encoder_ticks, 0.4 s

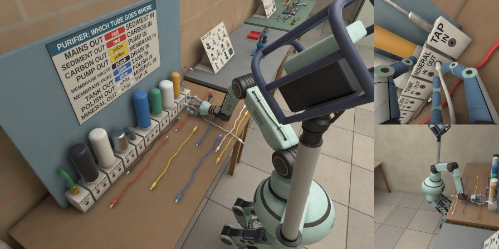R joints 37 55 95 -40 -69 -161, 619 -317 850, 99 1 -12, -12 0 -99, 47, tips 0 -52 146, 18 11 146, -18 10 146. Torso joints 204. Base. Camera 30 704 1766, 37 -63 -68, -86 -51 0
2465,2669,3124,1588,1259,218,47,0,-52,146,18,11,146,-18,10,146,204,0,0,2048

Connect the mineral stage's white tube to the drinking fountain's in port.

2460,2550,3230,1622,1373,343,47,0,-53,147,18,10,147,-18,11,147,204,0,0,2048
